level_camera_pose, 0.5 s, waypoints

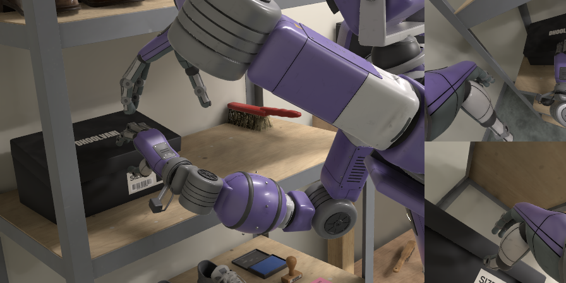R -205 422 1236, -60 36 71, -24 -93 27, 47, tips 15 16 124, 21 77 125, 4 78 125, -13 79 122. L -86 245 968, 0 100 0, 100 0 -7, 96, tips 15 12 123, 21 -106 124, 4 -106 125, -13 -107 122. Camera 537, -2 31 95, 100 7 0
R449606559440536571476407527047t500500500i500500500m500500500r500500500 L478561492500600500600500493096t500500500i500500500m500500500r500500500

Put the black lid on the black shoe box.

R446602561447558562462419544077t500485500i500516500m500514500r500514500
